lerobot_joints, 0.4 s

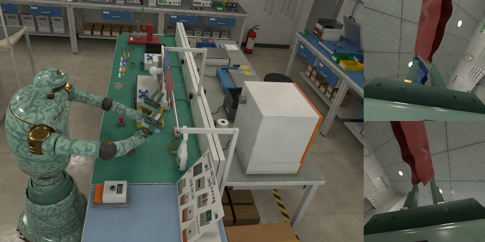R joints 98 12 -109 69 -25 -113 75, 679 -65 1181, 50 0 87, -87 -1 50, 30. L joints 69 20 -59 75 -82 -72 59, 682 140 1174, 50 -1 87, 87 -1 -50, 29. Torso joints 246. Base. Camera 538 -1417 2107, 15 80 -58, 99 -12 9
{"right_j1.pos": 98.3, "right_j2.pos": 11.8, "right_j3.pos": -108.6, "right_j4.pos": 69.4, "right_j5.pos": -24.5, "right_j6.pos": -112.6, "right_j7.pos": 74.6, "right_grip.pos": 27, "left_j1.pos": 68.8, "left_j2.pos": 20.1, "left_j3.pos": -58.9, "left_j4.pos": 75.4, "left_j5.pos": -81.8, "left_j6.pos": -72.3, "left_j7.pos": 59.2, "left_grip.pos": 26, "t1.pos": 246.0, "forward.pos": 0.0, "left.pos": 0.0, "turn_left.pos": 0.0}

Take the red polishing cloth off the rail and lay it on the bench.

{"right_j1.pos": 100.1, "right_j2.pos": 11.1, "right_j3.pos": -108.7, "right_j4.pos": 66.2, "right_j5.pos": -24.5, "right_j6.pos": -109.1, "right_j7.pos": 75.0, "right_grip.pos": 27, "left_j1.pos": 71.9, "left_j2.pos": 18.4, "left_j3.pos": -58.7, "left_j4.pos": 71.5, "left_j5.pos": -81.8, "left_j6.pos": -70.5, "left_j7.pos": 60.1, "left_grip.pos": 29, "t1.pos": 246.0, "forward.pos": -0.1, "left.pos": -0.1, "turn_left.pos": 0.0}
